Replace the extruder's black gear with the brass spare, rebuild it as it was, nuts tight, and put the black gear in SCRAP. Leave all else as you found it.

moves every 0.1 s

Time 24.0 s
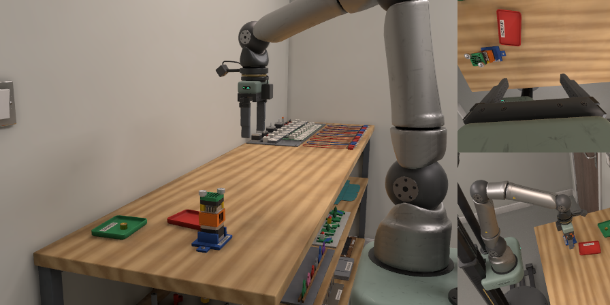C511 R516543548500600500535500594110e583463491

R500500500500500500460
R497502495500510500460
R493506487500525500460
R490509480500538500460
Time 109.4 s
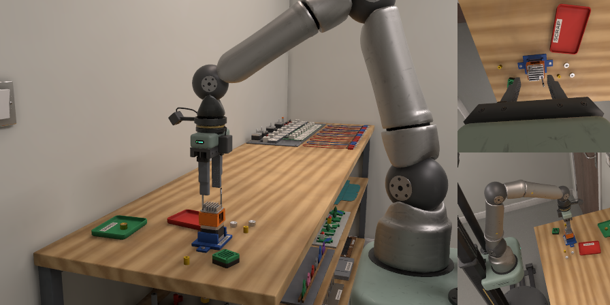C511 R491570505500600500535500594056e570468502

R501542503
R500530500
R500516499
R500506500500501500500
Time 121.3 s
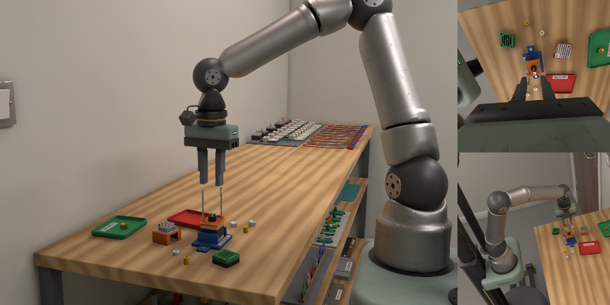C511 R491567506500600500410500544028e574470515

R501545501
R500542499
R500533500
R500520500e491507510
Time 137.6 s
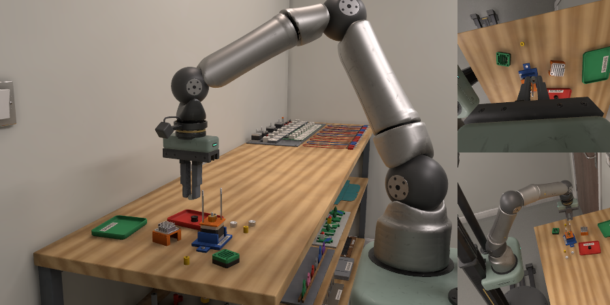C511 R482567497499600500410500544012e561475518

R522467521
R522474521
R517489517
R511507512
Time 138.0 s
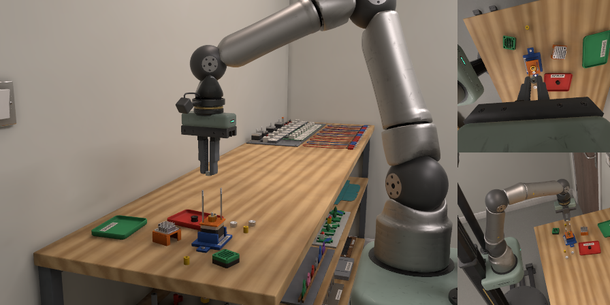C511 R490559505500600500410500544012e575469512

R506525506
R502537502
R500539500e485510518
R500534500
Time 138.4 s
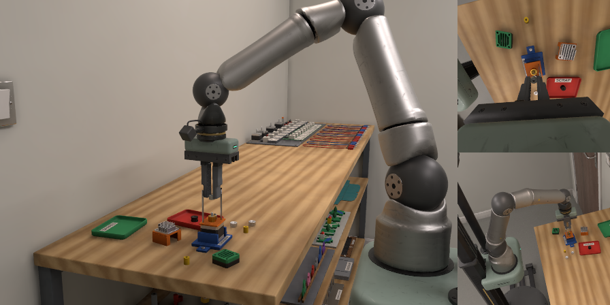C511 R491574506500600500410500544012e571472518

R500522500
R499511500
hold
hold
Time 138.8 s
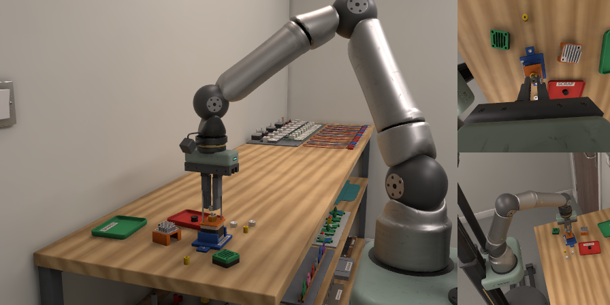C511 R491578506500600500410500544012e568474520

R501500500
hold
R500500500
R500501500
R500503501
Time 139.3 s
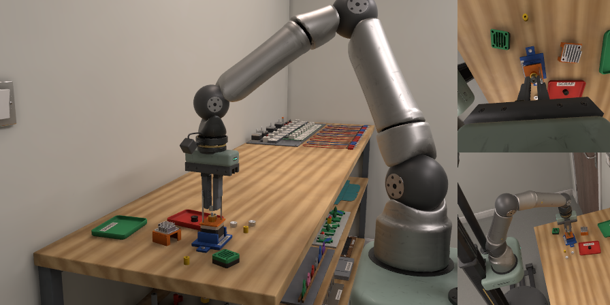C511 R491579506500600500410500544012e568474520

R500506500
R500507500
R500506500
R500505500
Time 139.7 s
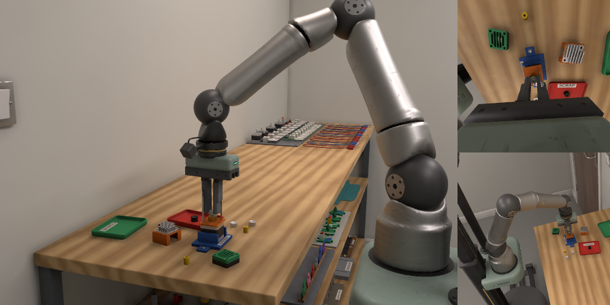C511 R491581506500600500410500544012e567475521

R500503500
hold
hold
R500501500500500500516
hold
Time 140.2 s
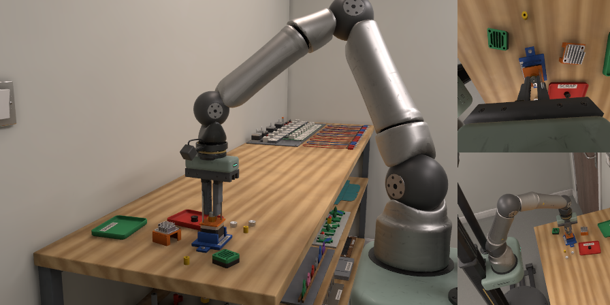C511 R491582506500600500410500544020e566475521

hold
hold
R500494500
R500485500
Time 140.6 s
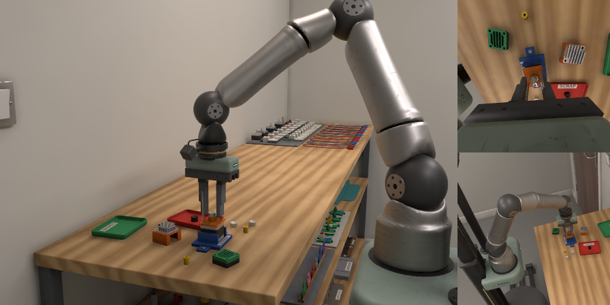C511 R491581506500600500410500544028e567475521

R500473500
R500460500
R499455500500508500500
R496457500500522500500
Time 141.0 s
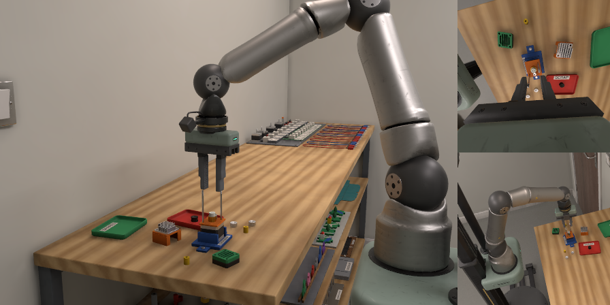C511 R491565506500600500412500548028e573470514

R489470501500530500528e501496487
R483488501500530500500e488504502
R476507502500534499500
R470523502500542500500
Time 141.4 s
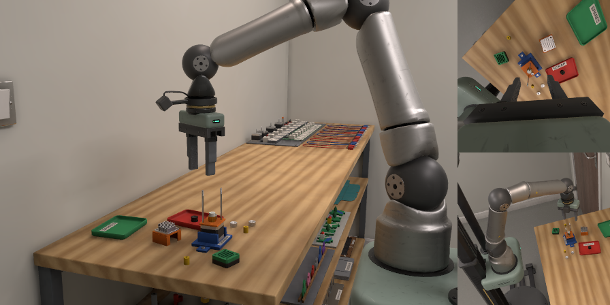C511 R484559507500600500445500583056e569471512

R468534502500549500500
R471538502500552500500
R473539502500551501500
R476538502500549501500e468517502
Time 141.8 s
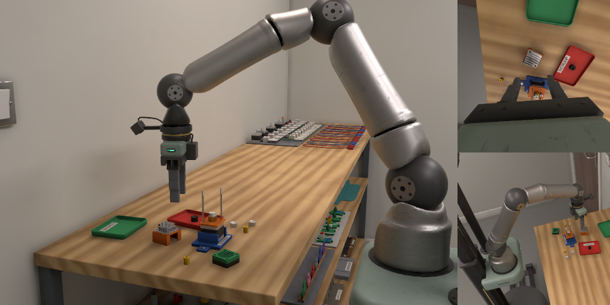C511 R471575508500600500518500598056e552478514

R482531502500540501500e475515501
R489521501500526501500
R496511500500513500500
R499504500500505500500
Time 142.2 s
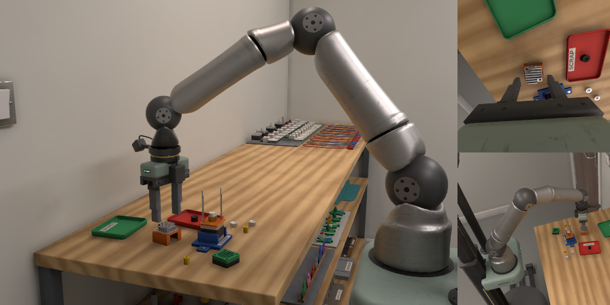C511 R465585508500600500558500582056e544483514

hold
R500499500
hold
R500504500
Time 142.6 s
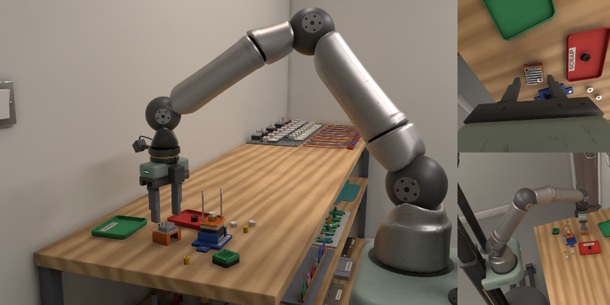C511 R465585508500600500559500581056e544483514

R500511500500499500500
R500519500
R500525500
R501523500
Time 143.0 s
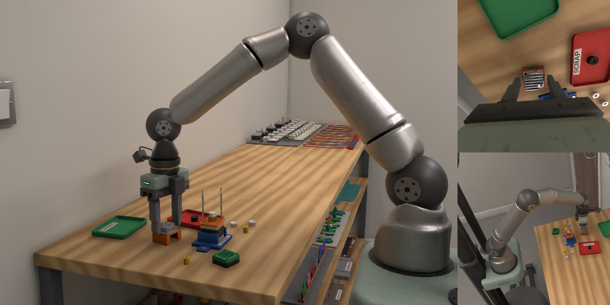C511 R465593508500600500558500581056e541485515

R500515500
R500507500
R500503500
hold
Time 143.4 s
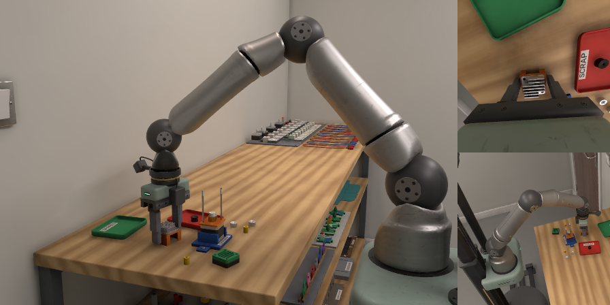C511 R465597508500600500558500581056e539487516

R500500500500499500497
hold
R500500500500500500497
hold
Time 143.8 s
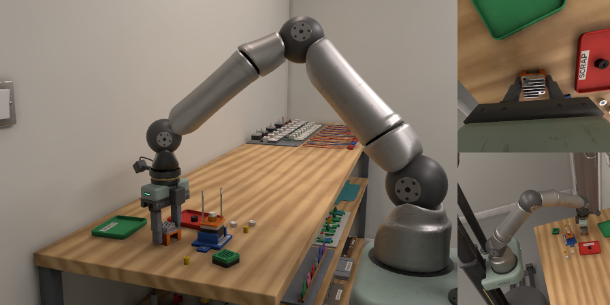C511 R465597508500600500557500582050e539487516

R500500500500500500497
hold
R500500500500500500497
hold
hold
R500500500500500500496
R500500500500500500508
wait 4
R500488500500500500490
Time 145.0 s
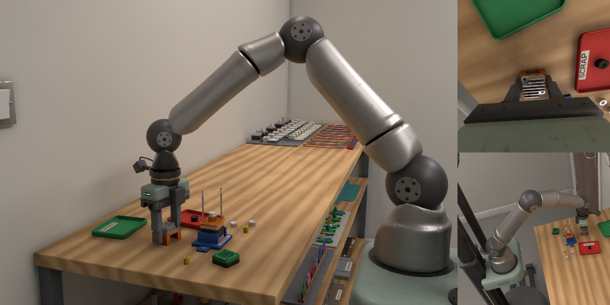C511 R465597508500600500557500582048e539487516

R501474500
R502461500500497500500
R504452500500494500500e522483495
R511448499500493500500e527481493
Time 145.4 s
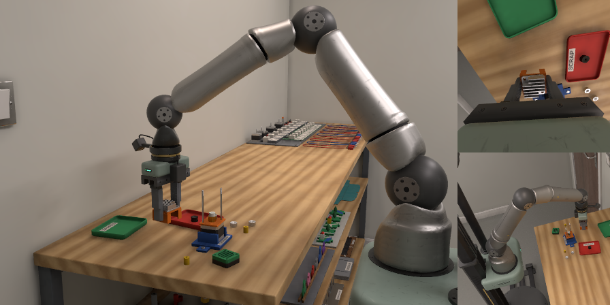C511 R466581508500600500554500584047e547481514

R518450498500492500500e531479489
R529458497500491499500e536477485
R538468497500492499500e541477480
R542483497500493500500e540480477
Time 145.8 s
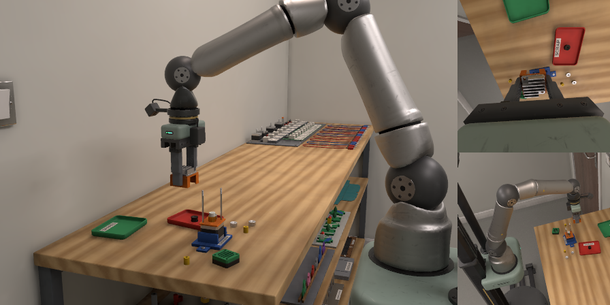C511 R478562507499600500543500590047e563471507

R541498497500493500500
R528508498500495499500
R513511499500497499500
R503508500
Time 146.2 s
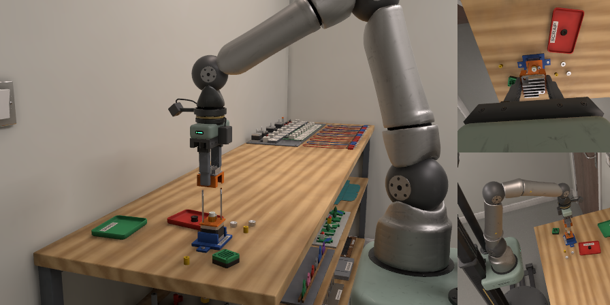C511 R491564506500600500535500594047e572466500

hold
R500500500
hold
R500500500
R500502500
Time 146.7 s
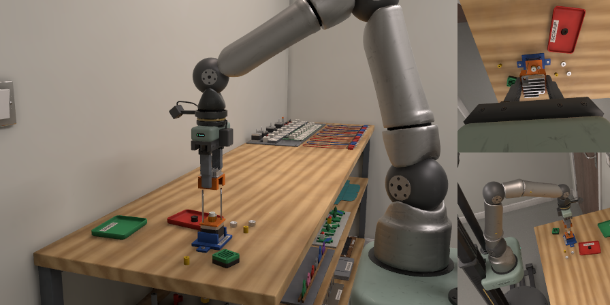C511 R491565506500600500535500594047e572467500

R500504500
R500507500
R500510500
R500512500
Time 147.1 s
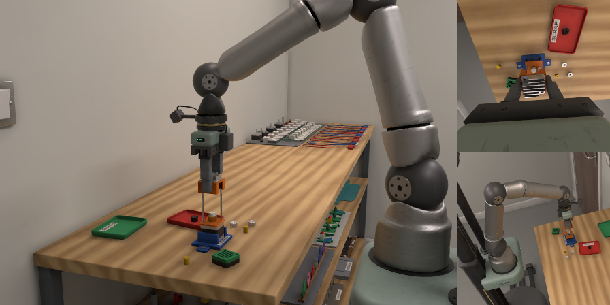C511 R491568506500600500535500594047e571467502

R500512500
R500510500
R500509500
R500507500
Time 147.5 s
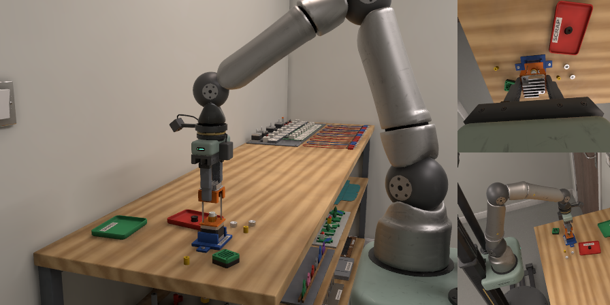C511 R491572506500600500535500594047e569468503

R500505500
hold
hold
hold
R500502500
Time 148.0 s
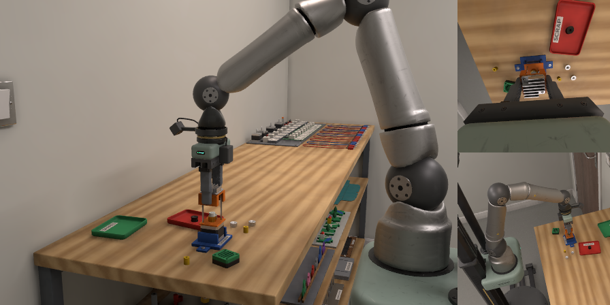C511 R491574506500600500535500594047e568468504

R500505500
R500509500
R500512500
R500514500
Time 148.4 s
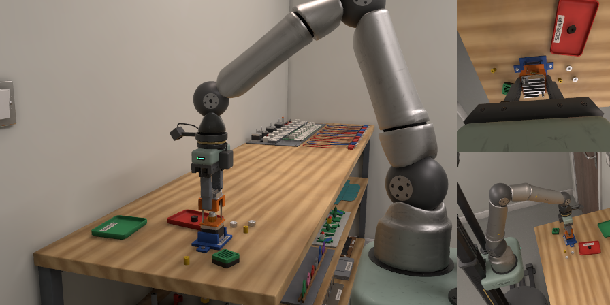C511 R491577506500600500535500594047e567469505

R500514500
R500513500
R500511500
R500508500
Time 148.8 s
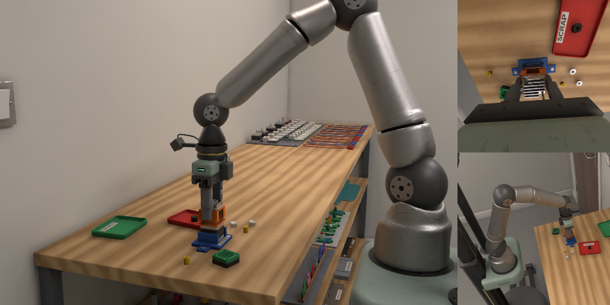C511 R491583506500600500535500594047e564471508

R500505500
hold
hold
R500501500500500500510
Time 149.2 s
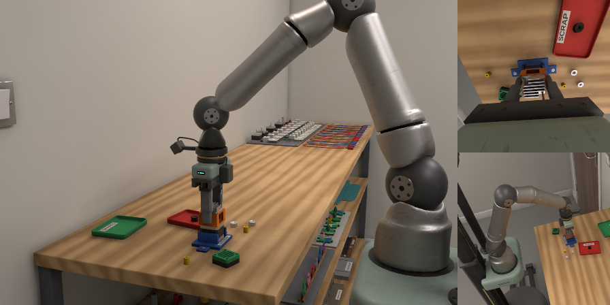C511 R491585506500600500535500594047e563471508

R500501500500500500509
hold
hold
R500498500
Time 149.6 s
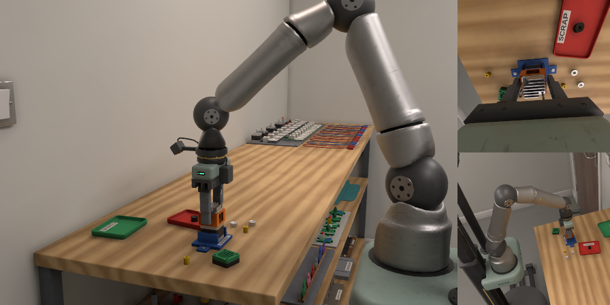C511 R491585506500600500535500594056e563471508

R500489500
R500478500
R501465500500496500500
R501455501500492500472
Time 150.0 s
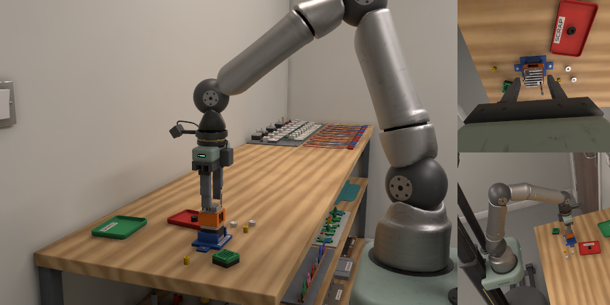C511 R491573506500600500531500595056e568469504

R506454504500488500500
R510462508500485500500
R515479512500486500500
R520498515500488499500
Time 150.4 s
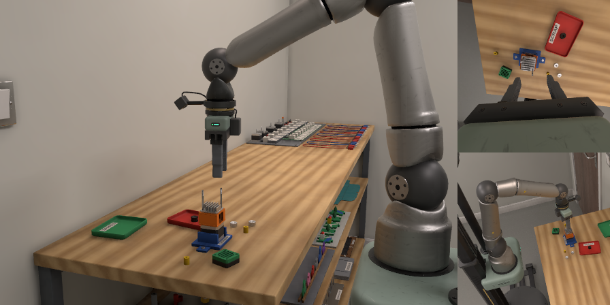C511 R497560510500600500511500599039e578465496

R523517519500486499500
R525532521500482500500
R524541519500480500500e501502515
R520544516500480500500
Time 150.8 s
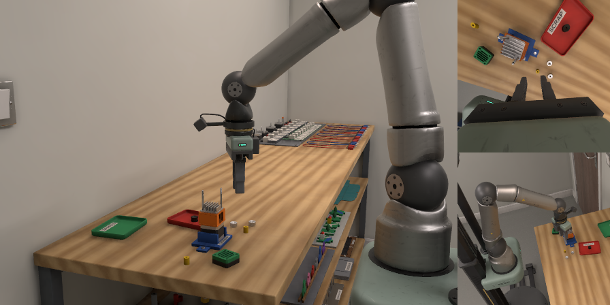C511 R507574519500600500484500599028e580465498

R514545512500483500500
R509542506501486500500
R504530503501492500500
R501517500
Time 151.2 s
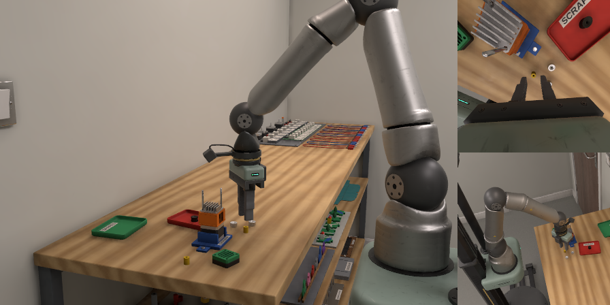C511 R510590521500600500467500594028e575468509

R500507500
R500502500
hold
hold
R500505500
